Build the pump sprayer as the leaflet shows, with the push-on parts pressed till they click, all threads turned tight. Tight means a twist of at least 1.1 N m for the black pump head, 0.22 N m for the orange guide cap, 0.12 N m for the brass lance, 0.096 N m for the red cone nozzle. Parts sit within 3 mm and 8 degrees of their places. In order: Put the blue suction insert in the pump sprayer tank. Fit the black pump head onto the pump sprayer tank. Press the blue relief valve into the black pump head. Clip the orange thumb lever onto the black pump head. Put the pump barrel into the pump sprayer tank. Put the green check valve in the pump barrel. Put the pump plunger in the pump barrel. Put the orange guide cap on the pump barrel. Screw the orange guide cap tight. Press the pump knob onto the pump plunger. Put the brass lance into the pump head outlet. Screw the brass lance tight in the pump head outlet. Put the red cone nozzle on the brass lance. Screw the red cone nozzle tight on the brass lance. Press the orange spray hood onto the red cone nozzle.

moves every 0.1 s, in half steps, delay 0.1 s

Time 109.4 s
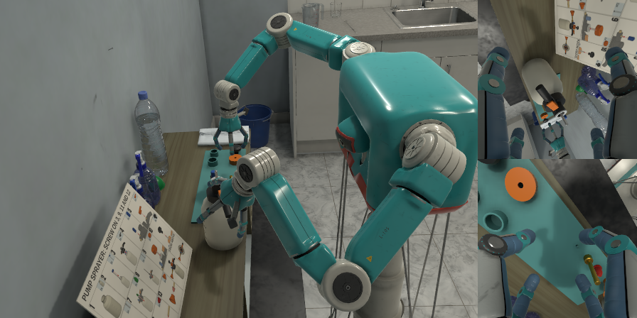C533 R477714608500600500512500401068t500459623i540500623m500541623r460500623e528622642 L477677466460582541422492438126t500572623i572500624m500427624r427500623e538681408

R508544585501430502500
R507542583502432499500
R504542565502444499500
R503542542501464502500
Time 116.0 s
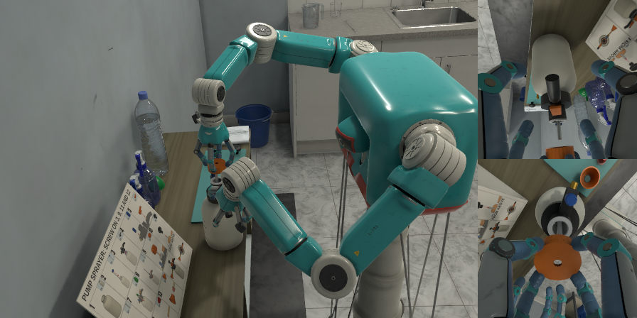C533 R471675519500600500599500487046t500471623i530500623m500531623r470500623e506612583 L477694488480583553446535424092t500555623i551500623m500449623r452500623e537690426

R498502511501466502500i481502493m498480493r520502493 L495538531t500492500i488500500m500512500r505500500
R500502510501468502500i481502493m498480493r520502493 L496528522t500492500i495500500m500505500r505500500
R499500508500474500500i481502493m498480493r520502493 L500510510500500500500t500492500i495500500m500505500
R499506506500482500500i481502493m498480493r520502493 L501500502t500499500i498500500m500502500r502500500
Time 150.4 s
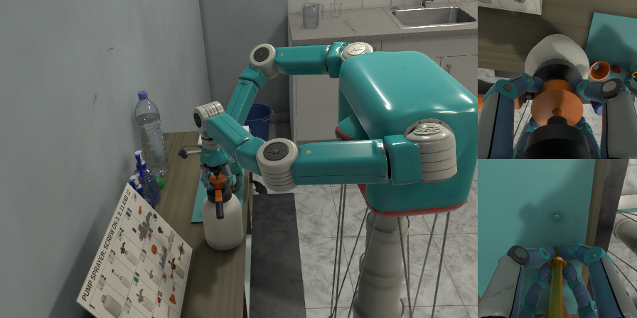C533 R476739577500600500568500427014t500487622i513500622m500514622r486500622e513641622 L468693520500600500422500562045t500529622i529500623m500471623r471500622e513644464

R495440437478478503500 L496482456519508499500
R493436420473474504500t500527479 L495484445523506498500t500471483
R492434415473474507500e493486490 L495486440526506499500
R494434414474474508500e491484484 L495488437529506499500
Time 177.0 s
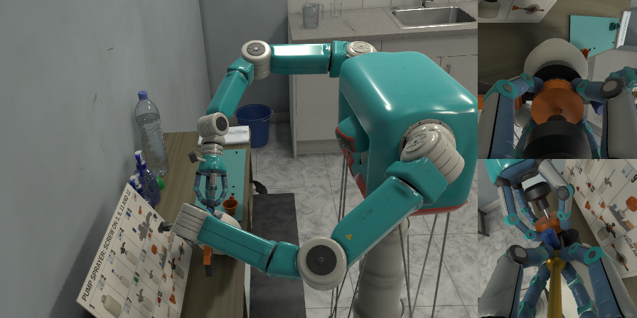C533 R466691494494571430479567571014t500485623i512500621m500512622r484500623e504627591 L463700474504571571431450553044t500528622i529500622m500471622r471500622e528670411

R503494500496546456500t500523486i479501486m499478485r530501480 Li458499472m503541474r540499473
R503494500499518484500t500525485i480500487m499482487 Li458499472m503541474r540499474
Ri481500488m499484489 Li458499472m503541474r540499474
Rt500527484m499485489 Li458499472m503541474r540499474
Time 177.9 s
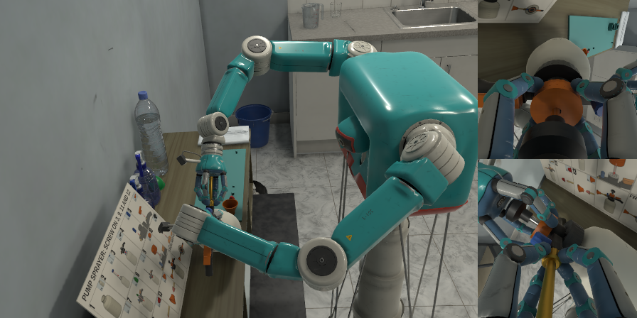C533 R467690494494572430524569569014t500481624i510500621m500508620r485500623e504624589 L463699474503570571431450552044t500528622i529500623m500471622r472500621e529670411

Rt499527483i482497488m497485490r529497479 Li458499471m503541474r540499474
Rt499527483i482496488m497485490r529497479 Li458499471m503541474r539499475
Rt499527483i482496488m497485490r529496479 Li458499471m503541474r539499475
Rt500514493i490498495m498492495r517498491 Li458499471m503541474r539499475
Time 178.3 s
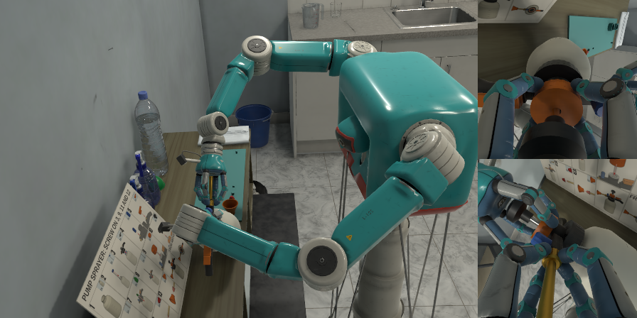C533 R467690494494572430524569569014t500481624i510500621m500508620r484500623e504624589 L463699474503570571431450552044t500528622i529500623m500471622r472500621e529670411

Rt500499500i499500500m500499500r501500500 Li458499471m503541474r540499475
Rt500498500i501500500m500501500r499500500 Li458499471m503541474r540499475
Rt500496501i502500500m500502500r498500500 Li458499471m503541474r539499475
R504484509t500496500i503500499m500502499r498500499 Li458499471m503541473r540499474
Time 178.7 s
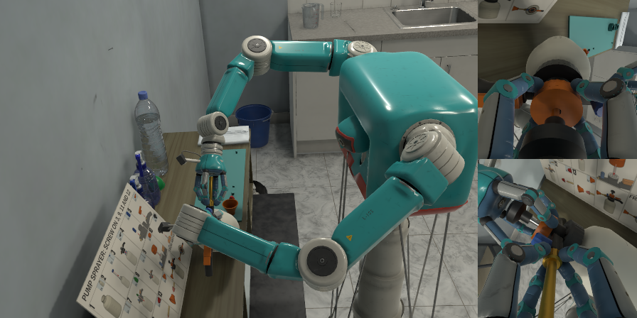C533 R466690494494572431525569569017t500480624i512500622m500511621r482500624e504623589 L463700474503570571431450552044t500528622i529500623m500471622r472500622e529670411

R507466527t500493500i510500500m500510500r493500499 Li458499471m503541473r540499474
R507452544t500496499i513500500m500512500 Li458499471m503541473r540499474
R508448553i511500501m500513501r494500500 Li458499471m503541473r540499474
R510446556i506500501m500507501 Li458499471m503541473r540499474
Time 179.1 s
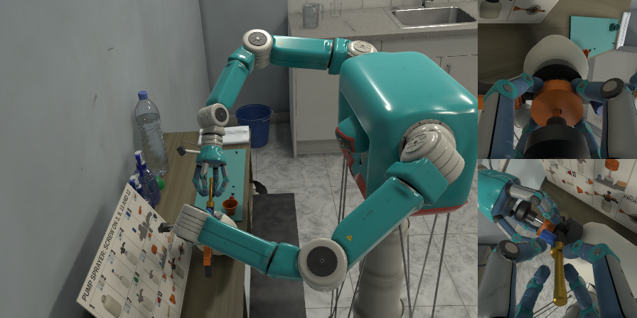C533 R467684499493572430525569568031t500474624i519500622m500519622r477500623e505619594 L463700474503571571431450552044t500528622i529500622m500471622r472500622e529670411

R510446556i502500501e520462552 Li458499471m503541473r540499474
R510454552502492506500m500500501 Li458499471m503541473r540499474
R509468545507480517500 Li458499471m503541473r540499474
R506482537511468529500 Li458499471m503541473r540499474
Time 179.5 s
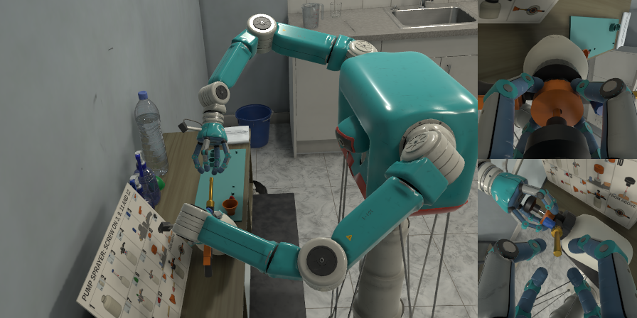C533 R468673511493572431522569569038t500474623i525500623m500526623r474500623e509611606 L463700474503571571431450553044t500528622i529500622m500471622r471500622e529670411

R505488528515456538500 Li458499471m503541473r540499474
R506494525518448543500 Li458499471m503541474r540499474
R507496524518446543500 Li458499471m503541474r540499474
R508500526517446542500e503498508 Li458499471m503541474r540499474
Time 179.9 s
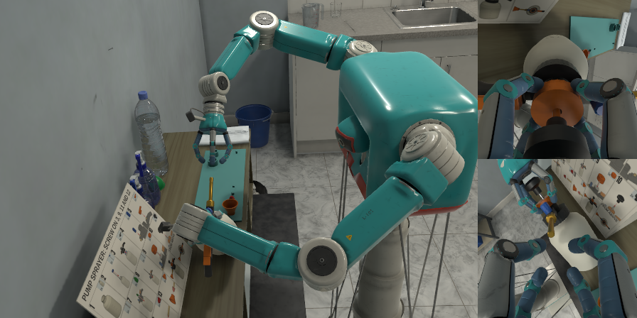C533 R469671518494577436482562576038t500474623i525500623m500526623r474500623e511611611 L463700474503571571431450553044t500528622i529500622m500471622r471500622e529670411

R507502527519444541500 Li458499471m503541474r540499474
R506502525518444539500 Li458499471m503541474r540499474
R506504523516444537500 Li458499471m503541474r540499474
R507508524516442537500 Li458499471m503541474r540499474
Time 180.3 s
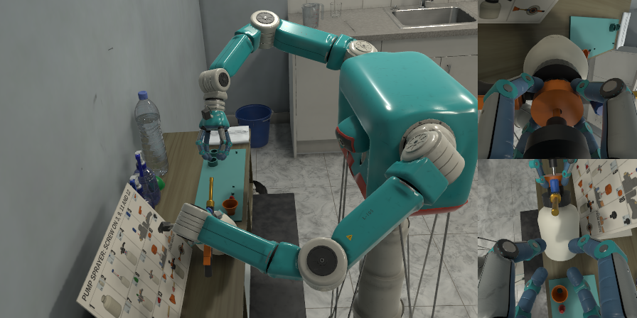C533 R470672523495582443440543568038t500474623i525500623m500526623r474500623e511611613 L463700474503571571431450553044t500528622i529500622m500471622r471500622e529670411

R508514529517440535500 Li458499471m503541474r540499474
R507524531517440535500 Li458499471m503541474r540499474
R508536536517440532500e501516512 Li458499471m503541474r540499474
R509546538516438530500e501518512 Li458499471m503541474r540499474
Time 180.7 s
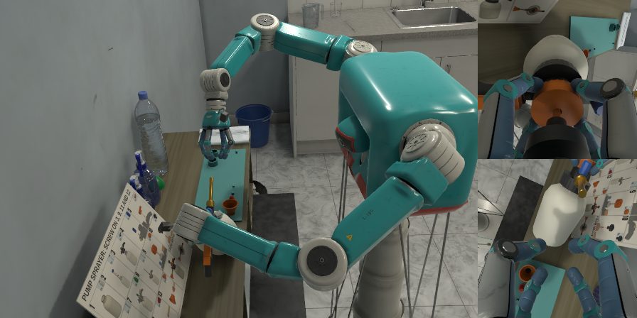C533 R470676530495588452406513532038t500474623i525500623m500525623r474500623e512614616 L463700474503571571431450553044t500528622i529500622m500471622r471500622e529670411

R506550537516436530500e500522510 Li458499471m503541474r540499474
R508552536517436527500 Li458499471m503541474r540499474
R508552536516436526500 Li458499471m503541474r540499474
R508552536516436526500 Li458499471m503541474r540499474
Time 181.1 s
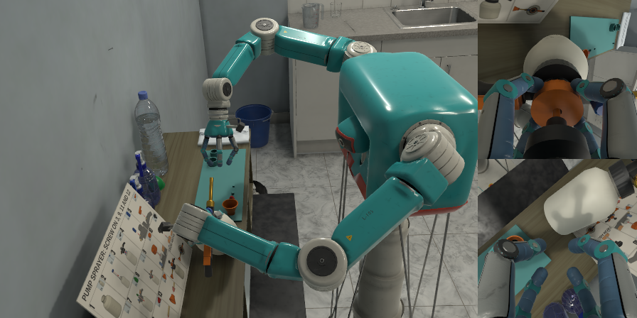C533 R472687538497592461402490485038t500474623i525500623m500525623r474500623e512619618 L463700474503571571431450553044t500528622i529500622m500471622r471500622e529670411

R508554536516436523500 Li458499471m503541474r540499474
R508552536515434521500e499524506 Li458499471m503541474r540499474
R507552534515432521500e498518501 Li458499471m503541474
R506548533515434519500 Li458499471m503541474
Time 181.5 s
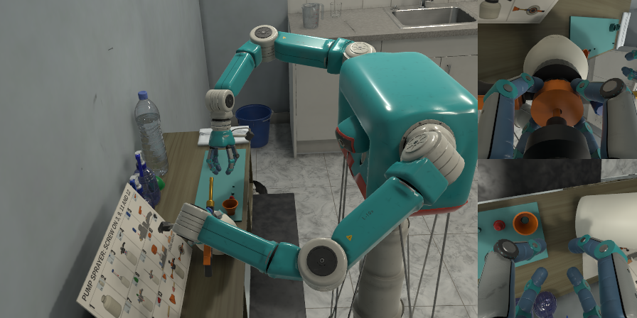C533 R473700546498595470423479439038t500474623i525500623m500525623r474500623e512625620 L463700474503571571431450553044t500528622i529500622m500471622r471500622e529670411

R506542530517434517500 Li458499471m503541474
R507536527514432517500 Li458499471m503541474
R508536526515432514500 Li458499471m503541474
R507536527515432511500 Li458499471m503541474
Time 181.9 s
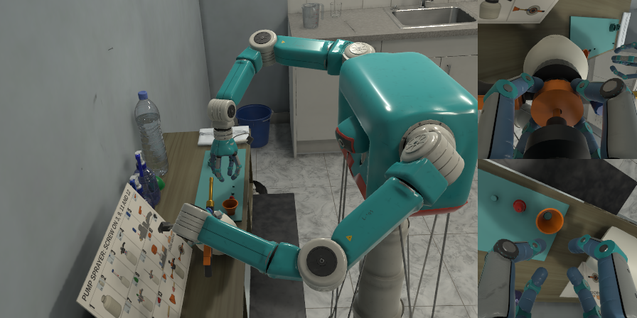C533 R474710553498598479465480408038t500474623i525500623m500525623r474500623e512629621 L463700474503571571431450553044t500528622i529500622m500471622r471500622e529670411

R507536527514430510500e497514495 Li458499471m503541474
R507536527514430510500e497510492 Li458499471m503541474
R506536525513432508500e495510493 Li458499471m503541474
R507538527513430505500 Lm504541474
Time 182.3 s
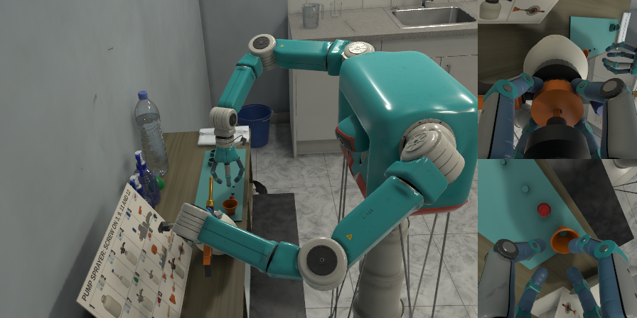C533 R474717558499599488510488401038t500474623i525500623m500525623r474500623e511633620 L463700474503571571431450553044t500528622i529500622m500471622r471500622e529669411

R504534527515430504500 Lm504541474
R504536524511442502500 Lm504541474
R505538514507462500500 Lm504541474
R506532508504480502500 Lm504541474r539499475
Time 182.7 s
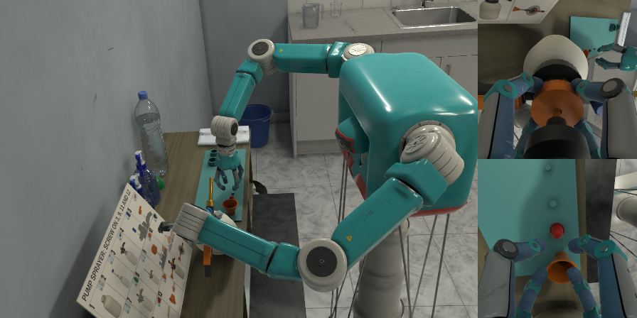C533 R475726564500600498558498418038t500474623i525500623m500525623r474500623e510637618 L463700474503571571431450553044t500528622i529500622m500471622r471500622e529670411

R502514503 Lm504541474
Lm504541474
Lm504541474
Lm504541474
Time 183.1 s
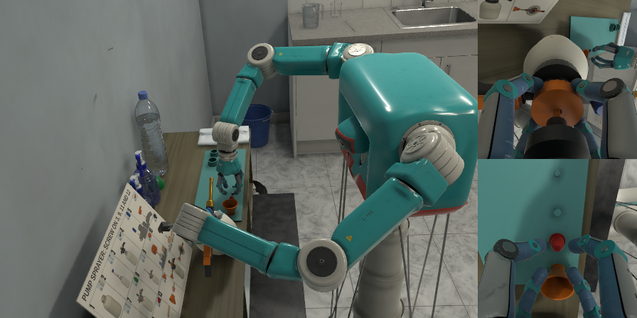C533 R475731566500600500568500427038t500474623i525500623m500525623r474500623e510639618 L463700474503571571431450553044t500528622i529500622m500471622r471500622e529670411

Lm504541474
Lm504541474
R503498500 Lm504541474
Lm504541474
Lm504541474
Lm504541474
Lm504541474
R503500500 Lm504541474
R502518499 Lm504541474
R502538499 Lm504541474
R502544499 Lm504541474
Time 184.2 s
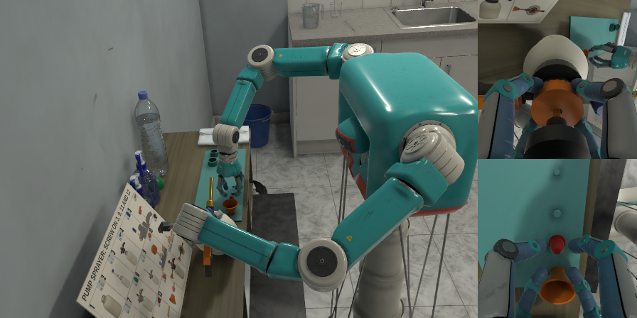C533 R475733566500600500568500427038t500474623i525500623m500525623r474500623e510641617 L463700474503571571431450553044t500528622i529500622m500471622r471500622e529670411

R502540499500498500500t500504500i497500500m500496500r504500500 Lm504541474
R501522502t500512500i489500500m500488500r511500500e499512491 Lm504541474
R503506500500500500500t500512500i489500500m500488500r511500500 Lm504541474
Rt500512500i488500500m500487500r512500500 Lm504541474
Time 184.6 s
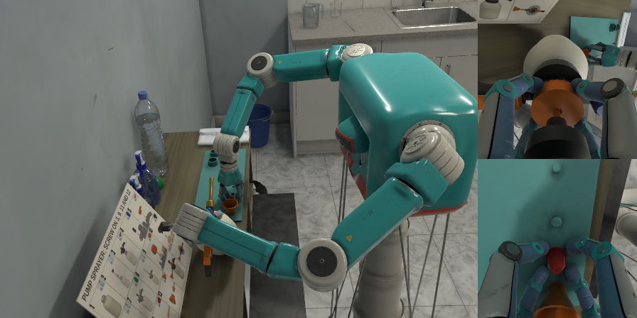C533 R475742566500600500569500427026t500481623i521500623m500520624r479500623e510646615 L463700474503571571431450553044t500528622i529500622m500471622r471500622e529670411

Rt500506500i495500500m500494500r505500500 Lm504541474
Rt500500499i495500500m500499499r501500500 Lm504541474
Rt500504497i496500497m500493496r505500497 Lm504541474
Rt500509495i489500494m500486493r512500494 Lm504541474
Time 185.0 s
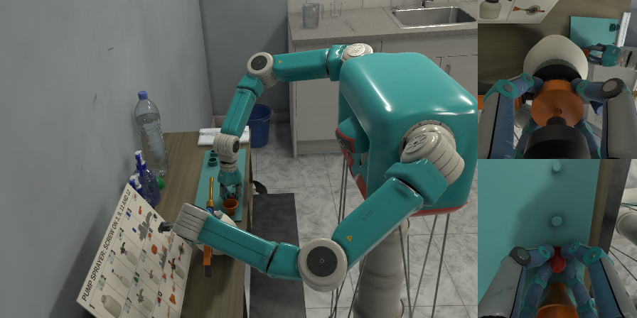C533 R475742566500600500568500427016t500486624i515500624m500515625r484500624e510646615 L463700474503571571431450553044t500528622i529500622m500471622r471500622e529670411

Rt500513494i485500491m500481490r518500491 Lm504541474
Rt500513494i485500492m500481490r518500491 Lm504541474
Ri485500492 Lm504541474
Li457500470m504541474
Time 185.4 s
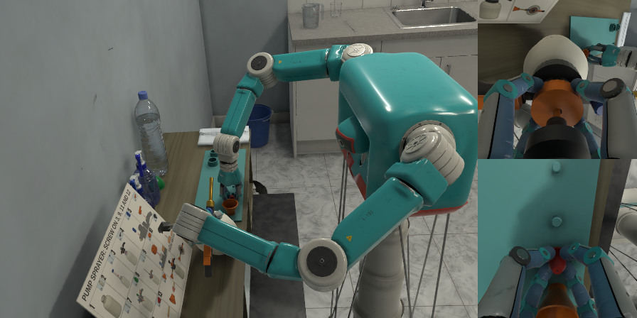C533 R475742566500600500568500427013t500487623i513500622m500514623r486500623e510646615 L463700474503571571431450553044t500528622i529500622m500471622r471500622e529670411

Lm504541474
Lm504541474
Lt500470482m504541474
R503494500 Lm504541474
R502474499 Lm504541474
R500452493496498501500 Lm504541474
R499430478490490502500 Lm504541474
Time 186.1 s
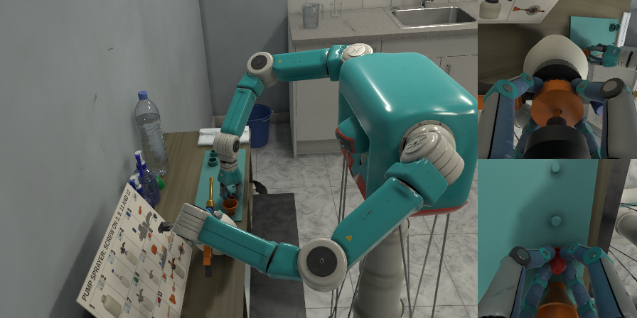C533 R475740566500600500568500427013t500487623i513500622m500514623r486500623e510645615 L463700474503571571431450553044t500528622i529500622m500471622r471500622e529670411

R501414463482482503500 Lm504541474
R499404454479478505500e505454518 Lm504541474
R496400449477476506500e504456512 Lm504541474e501498502
R497402446477476506500e505462507 Lm504541474
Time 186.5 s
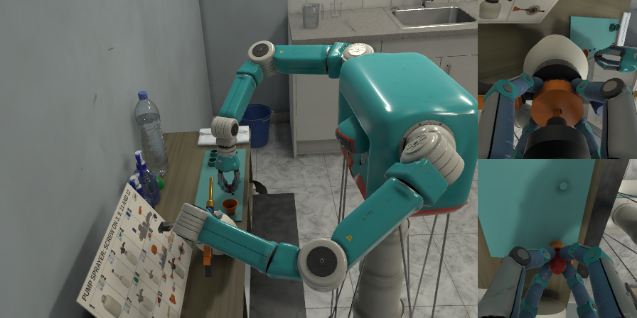C533 R475726560499600490575494434013t500487623i513500622m500514623r486500623e511636619 L463700474503571571431450553044t500528622i529500622m500471622r471500622e528670411

R497404443476476507500 Lm504541474
R498410438476476507500 Lm504541474
R495410433475476510500 Lm504541474
R495416430475474513500 Lm504541474
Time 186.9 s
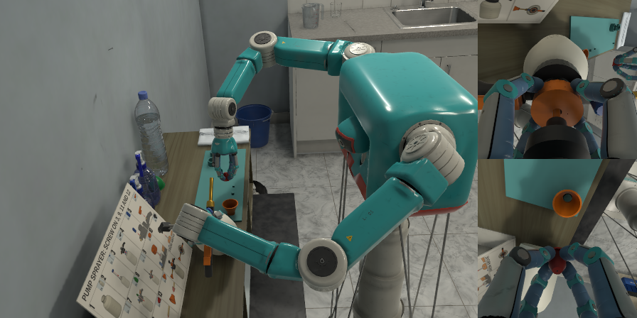C533 R473703545497596470587488452013t500487623i513500622m500514623r486500623e511629620 L463700474503571571431450553044t500528622i529500622m500471622r471500622e529670411

R496418427473474514500 Lm504541474
R496418425471474515500e492492481 Lm504541474
R496420425469474519500e492494481 Lm504541474
R494420426467474523500 Lm504541474
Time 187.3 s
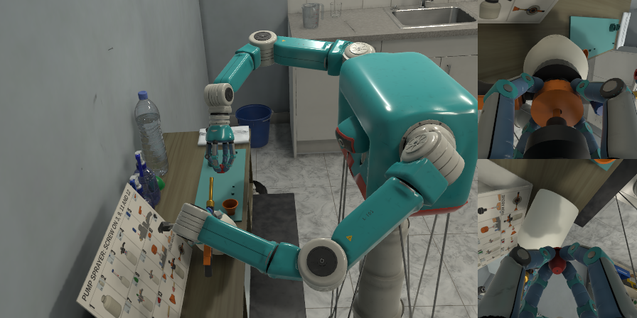C533 R472685529496587451596489473013t500487623i513500622m500514623r486500623e510627617 L463700474503571571431450553044t500528622i529500622m500471622r471500622e529670411

R496428427468474525500 Lm504541474
R497452436477480519500 Lm504541474
R498482448485488513500 Lm504541474
R499496471492494506500 Lm504541474
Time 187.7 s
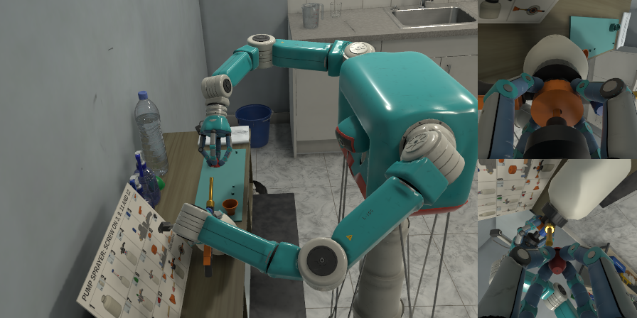C533 R471671513494574433600500492013t500487623i513500622m500514623r486500623e508629613 L463700474503571571431450553044t500528622i529500622m500471622r471500622e529670411

R503496490497498502500 Lm504541474
Lm504541474
Lm504541474
Lm504541475
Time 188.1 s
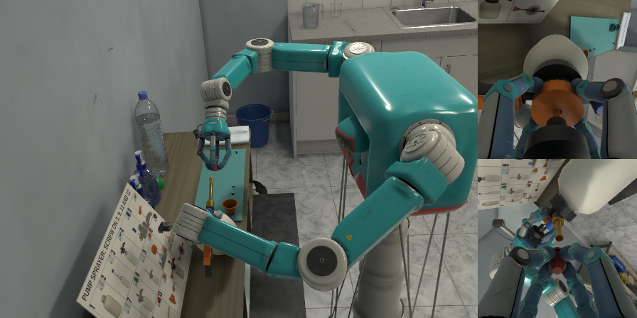C533 R470671509494571430600503495013t500487623i513500622m500514623r486500623e507631611 L463700474503571571431450553044t500528622i529500622m500471622r471500622e529670411

Lm504541475
R501500502500494507500 Lm504541475
R498502501501486516500 Lm504541474
R498504501502480520500 Lm504541474
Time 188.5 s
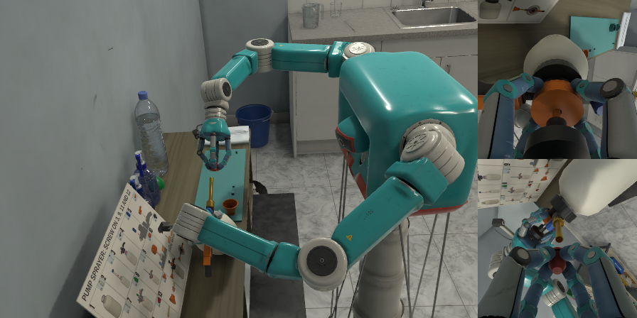C533 R470671509494571430600507498013t500487623i513500622m500514623r486500623e508631611 L463700474503571571431450553044t500528622i529500622m500471622r471500622e529670411

R498506501502478523500e499508498 Lm504541474
R498506501501476526500m499482490r517501490 Lm504541474
R498504501501476526500 Lm504541475
R498504501501476526500 Lm504541475
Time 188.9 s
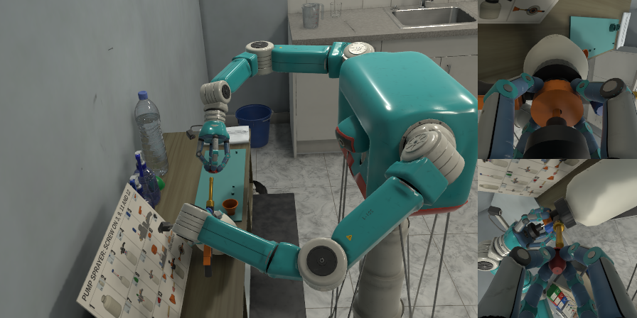C533 R469673509493571430596524515013t500487623i513500622m500514623r486500623e507633611 L463700474503571571431450553044t500528622i529500622m500471622r471500622e529670411

R498504501503476525500 Lm504541474
R500504503503480522500 Lm504541474
R500504500501484519500 Lm504541475
R502502496501490512500 Lm504541475
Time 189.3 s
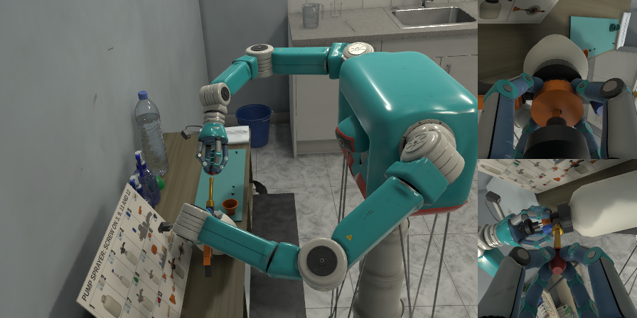C533 R468675510493571430587539530013t500487623i513500622m500514623r486500623e507636611 L463700474503571571431450553044t500528622i529500622m500471622r471500622e529670411

R503504493m499482490r517501490 Lm504541475r539499476
R503504493m499482490r517501490 Lm504541475
R503504493m499482490r517501490 Lm504541474
R501504494m499482490r517501490 Lm504541474
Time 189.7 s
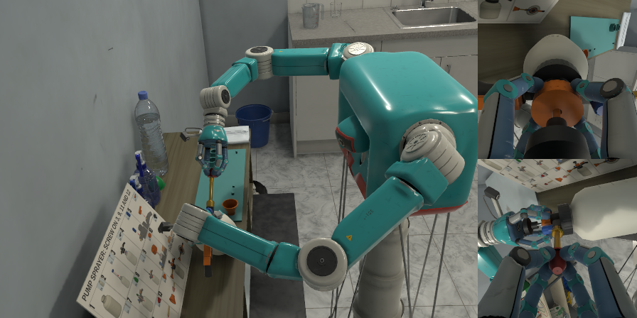C533 R468676509492571430584542533013t500487623i513500622m500514623r486500623e507637610 L463700474503571571431450553044t500528622i529500622m500471622r471500622e529670411

R501504494m499482490r517501490e497496492 Lm504541474
R501504494m499482490r517501490 Lm504541474
R501502494m499482490r517501490 Lm504541474
R503502493i486501492m499482490r517501490 Lm504541474
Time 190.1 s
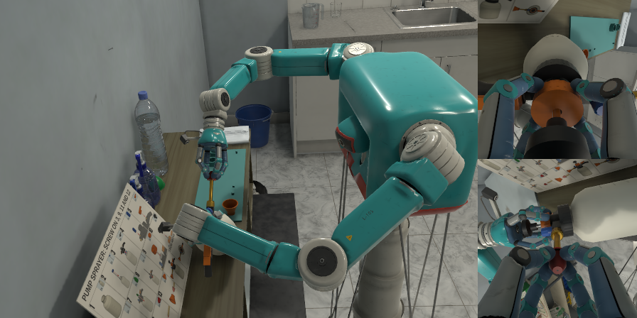C533 R468678507493571430584542533013t500487623i513500623m500514623r486500623e507637609 L463700474503571571431450553044t500528622i529500622m500471622r471500622e529670411

R503502493499504496500i486501492m499482490 Lm504541474
R504502495495530469500i486501492m499482490r517501491 Li458499471m504541474
R504502495493558441500i486501492m499482490r516501491 Lm504541474
R505502497491570428500i486501492m499482490r516501491 Lm504541474
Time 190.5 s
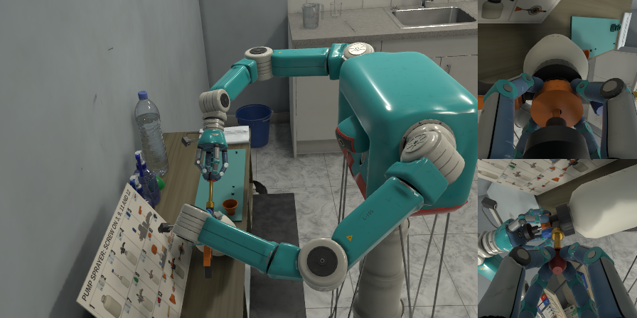C533 R468678507493570429594529519013t500487623i513500622m500514623r486500622e507637608 L463700474503571570431450553044t500528622i529500622m500471622r471500622e529670411

R503502498492574425500i486501492m499482490r516501491e499480498 Lm504541474r539499475
R503502498492574425500i486501492m499482490r516501491 Lm504541474
R503500498490574424500i486501492m499482490r516501491 Lm504541474r539499475
R503500498490574424500i486501492m499482490r516501491 Lm504541474r539499475
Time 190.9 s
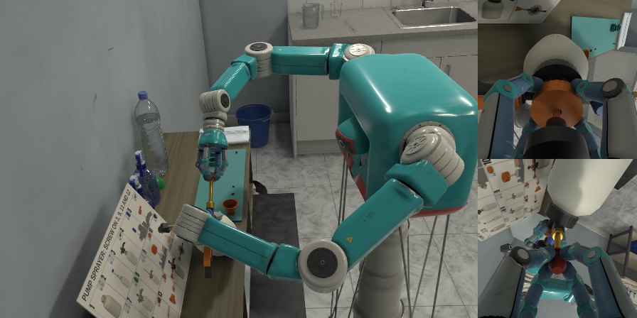C533 R468678506493570429591476466013t500487623i513500622m500514623r486500622e506634608 L463700473503571570431450553044t500528622i529500622m500471622r471500622e529671411

R503502498492574425500t500512493i486501492m499482490r516501491e499478496 Li458499471m504541474
R503500498492574425500i486501493m499482490r516501491 Li458499471m504541474r539499475
R505502497492574425500i486501493m499482490r516501491e499476491 Li458499471m504541474r539499475
R503504498490574424500i486501493m499482490r516501491 Li458499471m504541474r539499475
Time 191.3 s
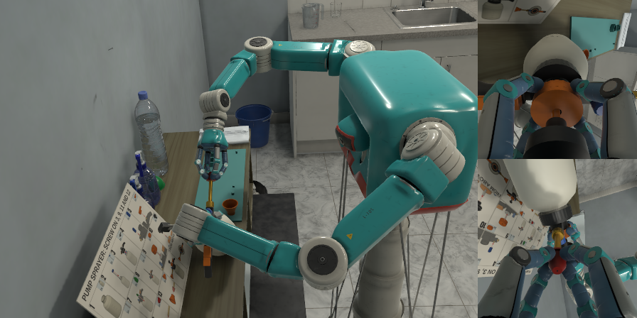C533 R468678506492570429536436432013t500487623i513500622m500514623r486500622e506629608 L463700473503571570431450553044t500528622i529500622m500471622r471500622e529669411

R502500499490574424500i486501493m499482490r516501491e499470488 Li458499471m504542474
R502500499492574425500i486501493m499482490r516501491 Li458499471m504541474
R503502498492574425500i486501493m499482490r516501491 Li458499471m504541474
R503502498492574425500i486501493m499482490r516501491 Li458499471m504542474r539499475
